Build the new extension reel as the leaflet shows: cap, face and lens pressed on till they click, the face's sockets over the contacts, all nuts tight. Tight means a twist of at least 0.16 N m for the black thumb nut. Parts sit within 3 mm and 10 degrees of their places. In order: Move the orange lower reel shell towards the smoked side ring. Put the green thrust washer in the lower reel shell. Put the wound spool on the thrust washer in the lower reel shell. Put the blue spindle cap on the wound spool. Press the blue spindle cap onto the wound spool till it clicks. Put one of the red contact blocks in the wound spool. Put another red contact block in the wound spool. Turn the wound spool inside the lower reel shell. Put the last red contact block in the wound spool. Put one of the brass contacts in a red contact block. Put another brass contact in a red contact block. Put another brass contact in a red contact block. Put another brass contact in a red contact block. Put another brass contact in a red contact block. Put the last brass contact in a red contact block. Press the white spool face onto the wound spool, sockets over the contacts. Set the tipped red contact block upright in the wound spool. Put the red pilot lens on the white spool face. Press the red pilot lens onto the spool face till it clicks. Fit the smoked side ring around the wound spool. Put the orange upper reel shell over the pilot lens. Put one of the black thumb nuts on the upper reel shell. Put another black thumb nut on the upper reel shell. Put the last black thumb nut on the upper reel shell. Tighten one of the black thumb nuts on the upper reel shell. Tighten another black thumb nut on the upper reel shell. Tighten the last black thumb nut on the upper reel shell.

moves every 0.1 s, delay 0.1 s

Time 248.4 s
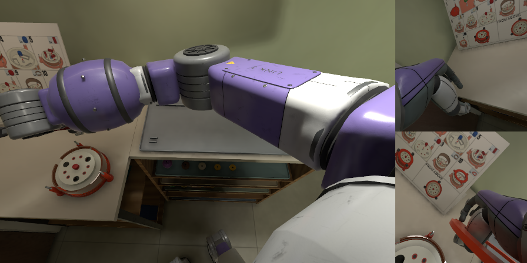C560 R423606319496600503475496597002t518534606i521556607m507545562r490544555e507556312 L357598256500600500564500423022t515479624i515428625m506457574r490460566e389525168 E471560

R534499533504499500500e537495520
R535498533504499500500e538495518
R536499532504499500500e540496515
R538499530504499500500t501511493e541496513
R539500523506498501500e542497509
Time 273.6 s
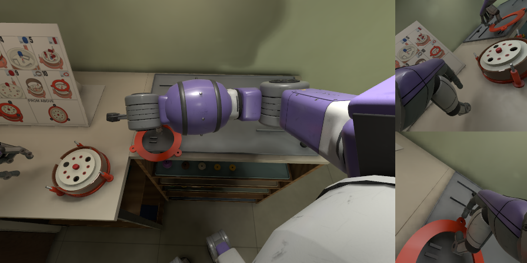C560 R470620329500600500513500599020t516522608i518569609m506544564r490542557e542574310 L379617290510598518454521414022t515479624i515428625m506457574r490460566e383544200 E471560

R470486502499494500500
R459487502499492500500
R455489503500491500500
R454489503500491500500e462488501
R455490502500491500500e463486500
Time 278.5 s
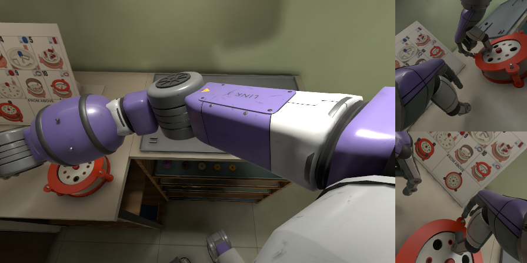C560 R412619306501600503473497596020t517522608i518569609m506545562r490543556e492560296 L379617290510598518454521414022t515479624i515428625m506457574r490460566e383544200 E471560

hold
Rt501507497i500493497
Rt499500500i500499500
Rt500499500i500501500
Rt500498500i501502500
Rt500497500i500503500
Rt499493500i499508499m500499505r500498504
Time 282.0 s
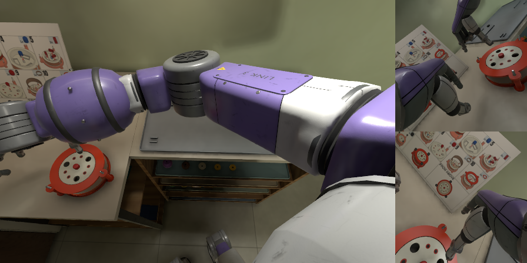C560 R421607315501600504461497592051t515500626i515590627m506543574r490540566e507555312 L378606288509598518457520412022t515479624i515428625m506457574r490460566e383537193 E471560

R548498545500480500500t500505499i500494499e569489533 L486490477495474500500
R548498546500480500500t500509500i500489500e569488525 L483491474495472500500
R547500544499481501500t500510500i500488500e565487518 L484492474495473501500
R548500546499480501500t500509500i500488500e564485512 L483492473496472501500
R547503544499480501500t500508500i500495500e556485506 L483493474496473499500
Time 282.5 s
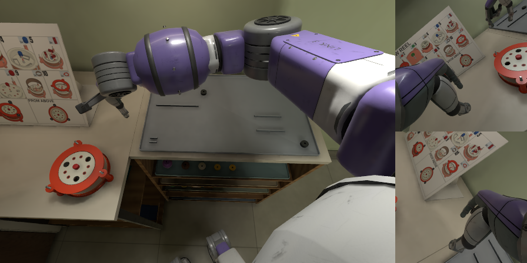C560 R445607337498600504432496573033t515513625i515578626m506543574r490540566e541549324 L370601276500599512500512401022t515479624i515428625m506457574r490460566e385529178 E471560

R547505546500481501500t500508500i500495500e550484502 L481494473496472498500
R547508545500481500500t500502499i500494499 L481496474495472498500
R548509545500481500500t501519495i502476494m500500498r500500498 L481497473495472499500
R545507544500481501500t500504500i500499500m500501500r500501500 L483498474495474499500
R542507541500483501500t501512498i501492498m500500499r500500499 L484498476496476498500
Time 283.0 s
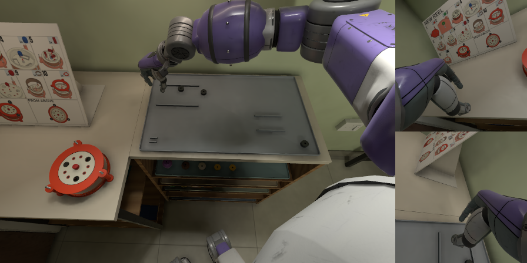C560 R469610360497600502411496545008t515528623i516559623m507543573r490540565e561542324 L361598262499600504547504412022t515479624i515428625m506457574r490460566e388526169 E471560

R537509536500484501500t500494502i499511503m500500501r500500501 L488499484497483498500
R533514531500486500500 L494500493
R522512521500490500500 L499500499499498500500
hold
R500501501
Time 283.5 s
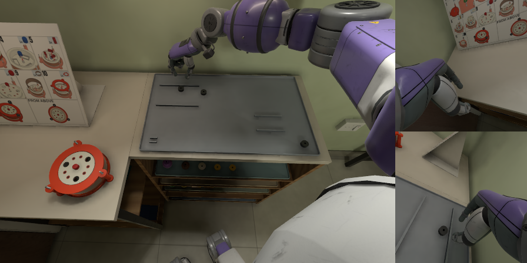C560 R485615375495600501403495524017t515524625i515569626m507543574r490540566e561546322 L357598256500600500564500423022t515479624i515428625m506457574r490460566e389525167 E471560

hold
hold
R499507494 L500500500
R496516486
R496521484
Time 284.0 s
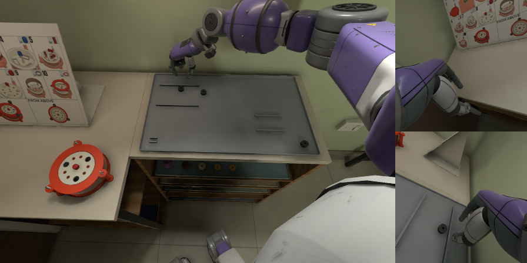C560 R484617374495600502403495524018t515524625i515569626m507543574r490540566e562548322 L357598256500600500564500423022t515479624i515428625m506457574r490460566e389525168 E471560

R497519489
R499517495
R500516498
R500511499
hold
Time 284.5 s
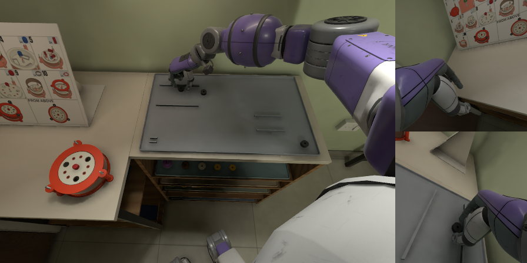C560 R483626370495600501403495524018t515524625i515569626m507543574r490540566e561552321 L357598256500600500564500423022t515479624i515428625m506457574r490460566e389525168 E471560

hold
hold
Rt500505500i500494500
Rt500506500i500493500
Rt500506500i500493500
R499502500500499501500t500507499
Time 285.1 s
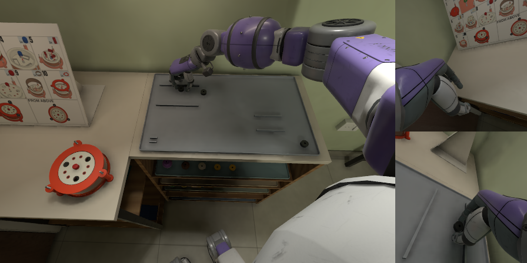C560 R483626370496600501403495524014t515525625i515564626m507543574r490540566e561552321 L357598256500600500564500423022t515479624i515428625m506457574r490460566e389525168 E471560

Rt500504499i500497499
Rt500510498i501494498m500500499r500500499
R499500500t501514497i502490497m500500497r500500497e499496501
R499494500t501518495i502486495e501493502
R497483499m500500497r500500497
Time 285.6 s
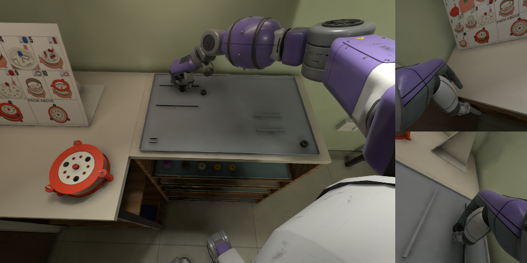C560 R483626370495600501403495523009t515528625i516560625m507544572r490540564e560551321 L357598256500600500564500423022t515479624i515428625m506457574r490460566e389525168 E471560

R493466495i502486495m500500497r500500497
R485457488500499500500t501514496m500500497
R470467474500497500500m500500497r500500497
R459484463500495500500
R452491458499494500500m500500497r500501497e478493507
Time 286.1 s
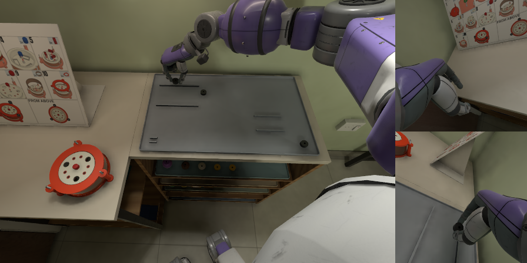C560 R474611363495600502402495521008t515529624i516559625m507544568r490540559e561543324 L357598256500600500564500423022t515479624i515428625m506457574r490460566e389525168 E471560

R452492458499495500500
R451491457500495500500m500500497r500501498
R452493457500495500500
R451495457500494500500e462500502
R451497458500494500500m500501498r500502499e459501500
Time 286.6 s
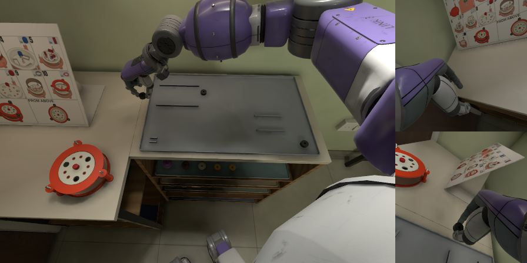C560 R449607341495600501401495512008t515529624i516559625m507544564r490542556e545542326 L357598256500600500564500423022t515479624i515428625m506457574r490460566e389525168 E471560

R451499458500495500500e457503497
R451501457500495500500e454506494
R452502458500495501500e454506491
R452502458500495501500e453506487
R452503458500495500500e452506483
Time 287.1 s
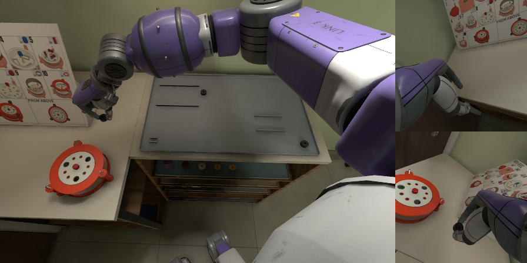C560 R425607319495600500400495502009t515529624i516559625m507545562r490544555e521544322 L357598256500600500564500423022t515479624i515428625m506457574r490460566e389525168 E471560

R459503464500496500500e458505482
R476503479
R492500494500499501500
hold
hold
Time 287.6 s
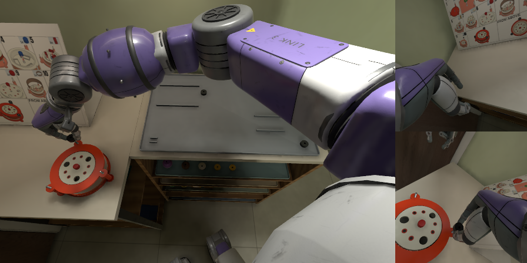C560 R411608307495600499400495497009t515529624i516559625m507545562r490544555e510546317 L357598256500600500564500423022t515479624i515428625m506457574r490460566e389525168 E471560

R500502501
R499505501500500501500
R500507501
R500507501
hold
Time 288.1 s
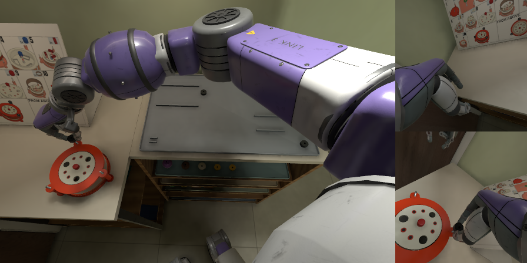C560 R411610307494600499400494497009t515529624i516559625m507545562r490544555e510547317 L357598256500600500564500423022t515479624i515428625m506457574r490460566e389525168 E471560

R499502500
R499501500
R499503500t502514496
R500506500
R500509500
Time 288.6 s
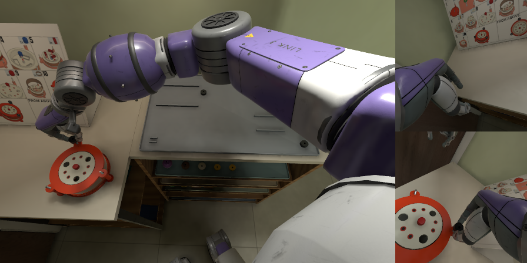C560 R410612308494600499400494497009t515529624i516559625m507545562r490544555e510548316 L357598256500600500564500423022t515479624i515428625m506457574r490460566e389525168 E471560

R501508500
hold
hold
hold
Rt502510498i502489497
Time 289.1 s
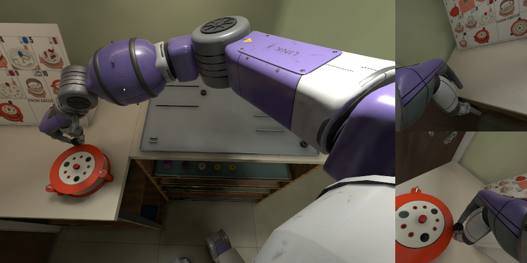C560 R411614308494600499400494497009t516529624i516560625m507545562r490544555e510549316 L357598256500600500564500423022t515479624i515428625m506457574r490460566e389525168 E471560

Rt501504499i501496499
Rt500499500i500501500
Rt500499500
Rt500498500i500501500
Rt500498500i500502500
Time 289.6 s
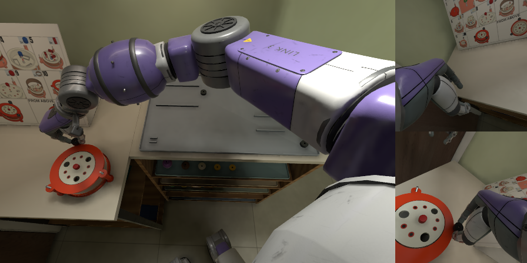C560 R411614308494600499400494497012t516527624i516562626m507545562r490544555e510549316 L357598256500600500564500423022t515479624i515428625m506457574r490460566e389525168 E471560

Rt500495500i500507500m500500502r500499502
Ri499507500r500499505
Rt499499500m500498507r500499505
Rm499498508r500499505
R500498500m499499507r500499505
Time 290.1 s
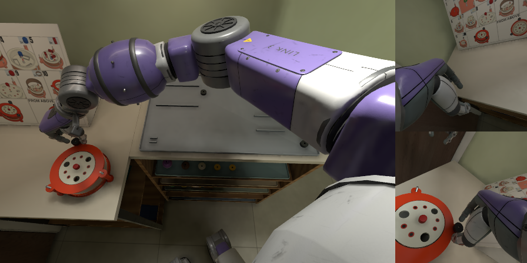C560 R411614308494600499400494497019t515523624i515569626m507543568r490542560e510549316 L357598256500600500564500423022t515479624i515428625m506457574r490460566e389525168 E471560

R500488500m500501504r500499504
R500478500m500500502r500499503
R500482501m500501502
R500493500
hold
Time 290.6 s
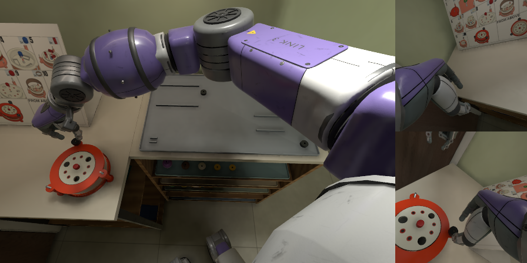C560 R411608308494600500400494497018t515524624i515570626m506543574r490541566e510546317 L357598256500600500564500423022t515479624i515428625m506457574r490460566e389525168 E471560

hold
hold
Rt500496501i501505501m500500504
Rt500486502i502516502m499503521
Rt500474500i504527500m498524542
Rt500471498i507525499m499553544
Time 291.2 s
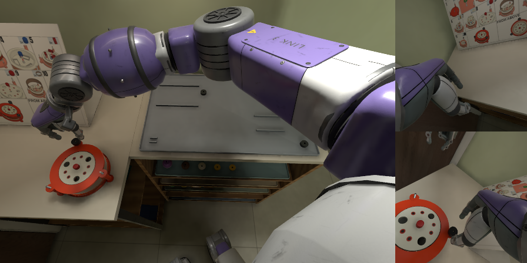C560 R411608308494600499400494497043t515509626i517587628m505548599r490540566e510546317 L357598256500600500564500423022t515479624i515428625m506457574r490460566e389525168 E471560

Rt500478497i507519497m501552526
Rm502538507
hold
hold
hold
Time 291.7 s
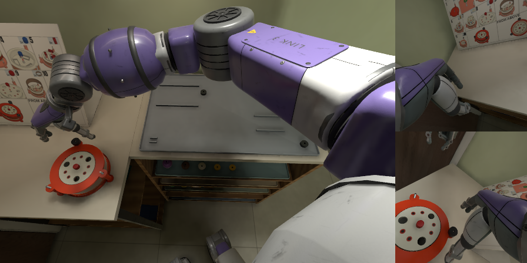C560 R411608308494600499400494497096t515488623i524606624m506605626r490540566e510546317 L357598256500600500564500423022t515479624i515428625m506457574r490460566e389525168 E471560

R520498514500502500500t500505501i500496501m500500499
R541497528500503500500t500511501i500490501m500494499e541493519
R554497538500504500500t500515501i500486501m500488500e553491521
R555498536500504500500t500513500i500488500m500487500e553493515
R554499536500505499500t500512500i500488500m500487500e553494510
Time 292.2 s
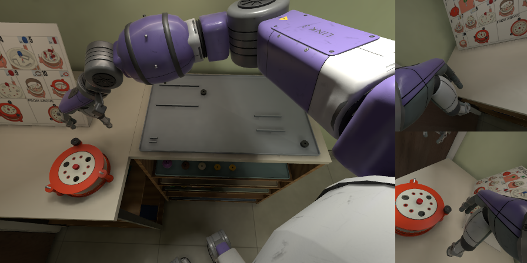C560 R429606320493600500400493502075t515503624i524591625m506594625r490540566e529543324 L357598256500600500564500423022t515479624i515428625m506457574r490460566e389525167 E471560

R554500535500504499500t500513500i500488500m500488500e551493506
R554500535499504499500t500514500i500488500m500488500e549493503
R553499536500504499500t500512500i500488500m500488500e547493500
R555501537500505499500t500509500i500495500m500488500e546494497
R554503537500505500500t500502500i500495500m500495500e543495494
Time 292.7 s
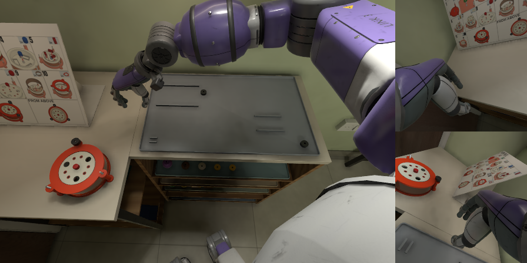C560 R457606339494600501401494510038t515522624i524573626m506575625r490540566e555540325 L357598256500600500564500423022t515479624i515428625m506457574r490460566e389525168 E471560

R553505535499504500500t500502500i500496500m500496500e538497492
R554507537500504499500t501503499e535497491
R554508537500504499500t501516496i499492498m500492498r500500498
R552507535500504500500t500501500i500499500m500499500r500499500
R553507535500505500500t499496501i500502500r500500501
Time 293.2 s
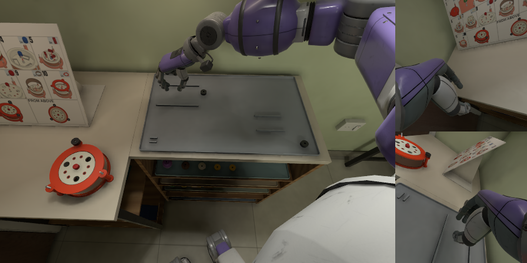C560 R484609357494600501402494517020t516531622i523566625m506568624r490540565e572540321 L357598256500600500564500423022t515479624i515428625m506457574r490460566e389525168 E471560

R552508535500505500500m500502501
R547512532500504499500
R538514526500503499500
R522510515
hold
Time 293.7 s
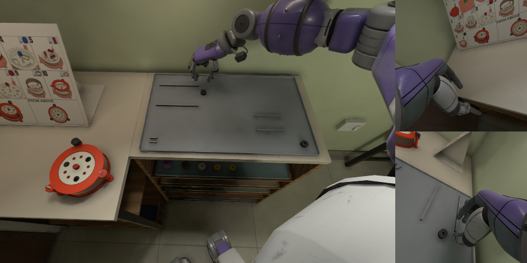C560 R505615371495600501403495524031t514524624i524570625m506570625r490540566e579543317 L357598256500600500564500423022t515479624i515428625m506457574r490460566e389525168 E471560

hold
hold
hold
R498510492e501499499
R496519484
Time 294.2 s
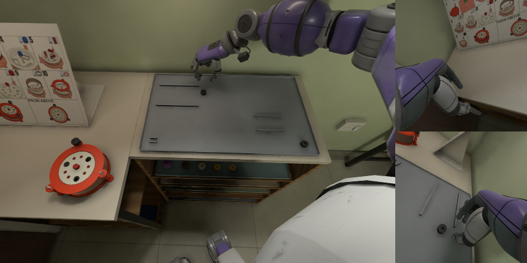C560 R505616371495600501403495524031t514524624i524570625m506570625r490540566e579543317 L357598256500600500564500423022t515479624i515428625m506457574r490460566e389525168 E471560

R496522484
R498519490
R499516496
R500515499
R500509500
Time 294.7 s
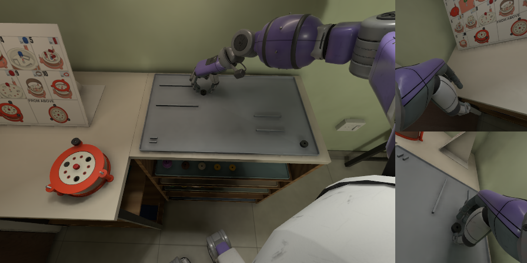C560 R504626366495600501403495524031t514524624i524570625m506570625r490540566e578547316 L357598256500600500564500423022t515479624i515428625m506457574r490460566e389525168 E471560

hold
hold
R500501500t501503500i500498500m500498500
Rt501505500i500496500m500496500
Rm500496500
Rt500505500i500496500m500496500
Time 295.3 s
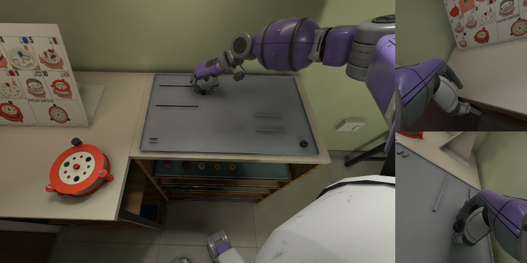C560 R504626366495600501403495524026t515525624i524567625m506566625r490540566e578547316 L357598256500600500564500423022t515479624i515428625m506457574r490460566e389525168 E471560

Rt500505500i500496500m500496500
Rt500506500i500496500m500496500
Rt500504499i500501500m500499500
Rt501509498i500498500m500498499r500500499
R499500500t501514496i499495499m500495498r500500497
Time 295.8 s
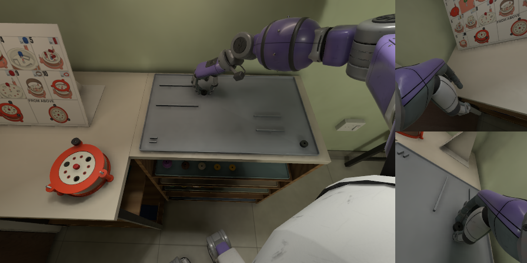C560 R504626366495600501403495524019t515529624i524564625m506562625r490540566e578547316 L357598256500600500564500423022t515479624i515428625m506457574r490460566e389525168 E471560

R499494500t501516496i499493498m500494498
R499485499t501513496i499493498m500494498r500500497
R495469495t501508498i499495498m500497499r500500497
R488459489r500500497
R473465476500502501500i499494499m500496499r500500497e504479504
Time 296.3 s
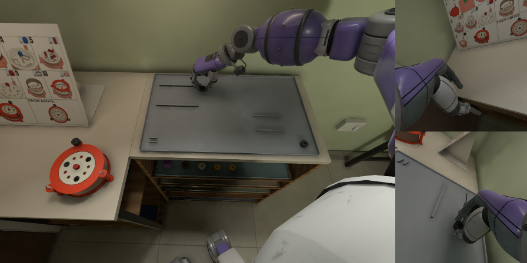C560 R502615364495600502403495524015t515532624i523563625m506561625r490541561e581542316 L357598256500600500564500423022t515479624i515428625m506457574r490460566e389525168 E471560

R460483464500503500500t501510497i499494498m500496498r500501497
R452493457500504500500t501512497i499493498m500495498
R450493456499504500500i499493498r500501498
R452494457499504501500t502512496r500501498
R452494457500504501500
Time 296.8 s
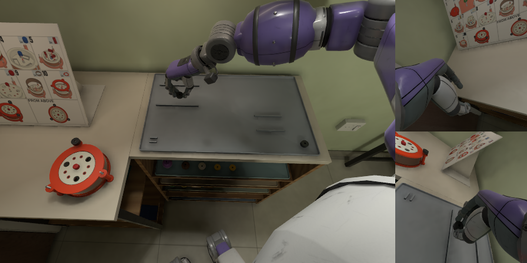C560 R479609344495600502405495529015t515532624i523563625m507560624r490542557e574539320 L357598256500600500564500423022t515479624i515428625m506457574r490460566e389525168 E471560

R452495457500504500500r500501499
R451494457500503500500e461515509
R452495458500503500500e457515507
R452495457500504501500e452516504
R452498457500504501500
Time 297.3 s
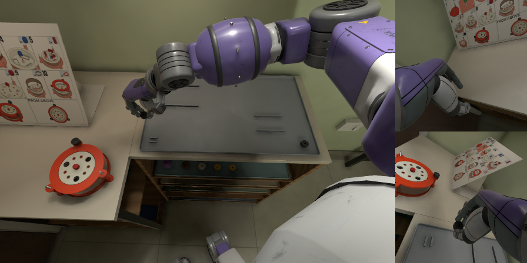C560 R455607322495600502407495535015t515532624i523563625m507560624r490543556e554548324 L357598256500600500564500423022t515479624i515428625m506457574r490460566e389525168 E471560

R451500456500504500500
R452501457500503500500
R452500457500503500500t500507498i500495498m499497499e441514488
R453501458500503500500e441510484
R452501457501504500500e440509478
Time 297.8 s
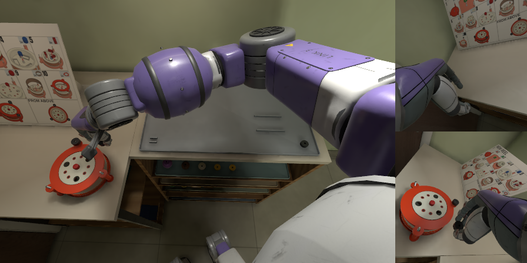C560 R430607300495600502409495541015t515532624i524562625m506560625r490543556e525556319 L357598256500600500564500423022t515479624i515428625m506457574r490460566e389525168 E471560

R451501456500504500500t501509498i499495499e441509472
R452502456500503501500t501510498i499494499m500496499e444507468
R453502457500503501500t502512497m500495498e447505465
R459503462501503500500i499493498e455503465
R473502475t502511497m500496498e471501475
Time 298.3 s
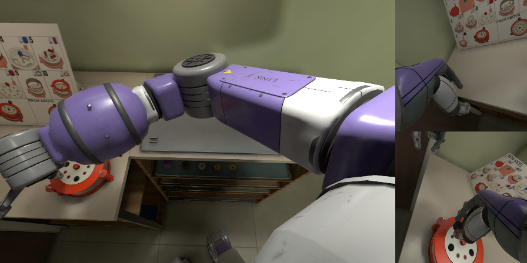C560 R406608278496600502412495547014t515532624i524563625m506560624r490543556e497559302 L357598256500600500564500423022t515479624i515428625m506457574r490460566e389525168 E471560

R489501490t501510497i498494498
R499500501500500501500t501509497m500497499
Rt501505499i499496499m500499500
R501500501t501506499
R502503500498500502500t501508498m500498499
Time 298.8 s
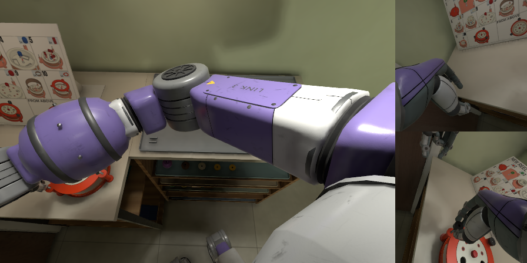C560 R404608275495600503412494547015t515531624i524563625m506560625r490543556e494559300 L357598256500600500564500423022t515479624i515428625m506457574r490460566e389525168 E471560

R504506501497500503500t501509498i499494499m500497499
R504508502497500502500t501508498i499495499
R501507501t501507498
Rt500505499i500496499m500498500r500500501
R499503500t500504499r500499502
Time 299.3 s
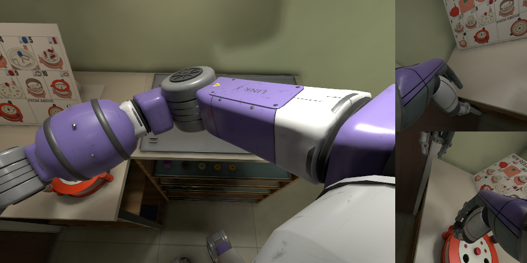C560 R404611276493600499412494547015t515531624i524563626m506560625r490543556e497562301 L357598256500600500564500423022t515479624i515428625m506457574r490460566e389525168 E471560

Ri500497499m500499499r500499503
R500502501
R500506500t501504499r500499502
R500510500m500499500r500499502
R500508500i499497499
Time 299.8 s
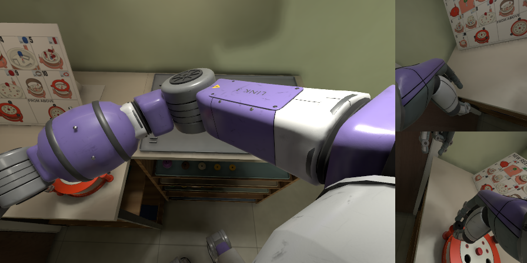C560 R404613276493600499412494547016t515531624i524563626m506560625r490541560e497563300 L357598256500600500564500423022t515479624i515428625m506457574r490460566e389525168 E471560

Rt501505499i499496499m500498500
Rr500501499
hold
Rt500504499i499497499m500499499
Rt500501500i500499500m500499500r500499501
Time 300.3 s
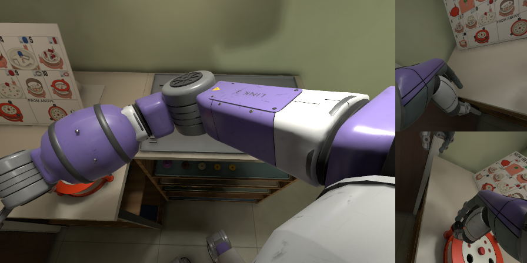C560 R404614276493600499412494547016t515531624i524563626m506560625r490542560e497563300 L357598256500600500564500423022t515479624i515428625m506457574r490460566e389525168 E471560

Rt500499500i500501500m500501500
Rt500499500i500501500m500502500
Rt500498500i500502500m500503500
Rt500497500i500503500m500503500
Rt500495500i500505500m500507500r500500501
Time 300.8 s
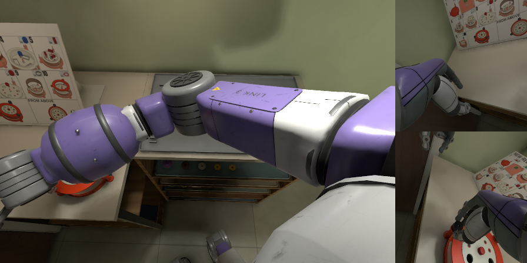C560 R404614276493600499412494547021t515528625i524565626m506563625r490541561e497563300 L357598256500600500564500423022t515479624i515428625m506457574r490460566e389525168 E471560

Rt500495500i500505500m500507500r500500503
Rt500497500r500500504
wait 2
Rr500499501
hold
Rr500500501
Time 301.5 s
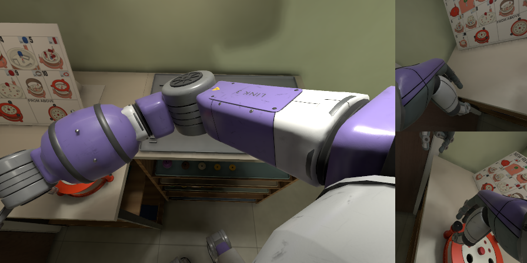C560 R404614276493600499412494547032t515524625i524570626m506570625r490540566e497563300 L357598256500600500564500423022t515479624i515428625m506457574r490460566e389525168 E471560

hold
R502498501
R512488505500497500500
R524478510500494500500
R539481517500490500500e538488534
R551492522500487500500e552489537
R558499526500486499500e561489536
